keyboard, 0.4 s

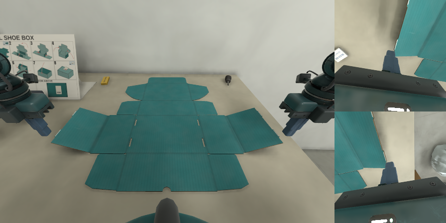R 365 302 280, -1 100 1, 100 1 -1, 0. L -368 303 281, 1 100 1, 100 -1 0, 0. Base. Head 0 39. Camera 383, 0 63 78, 100 0 0

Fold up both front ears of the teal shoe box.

R> a71 f17 s47 L> d70 f17 s48
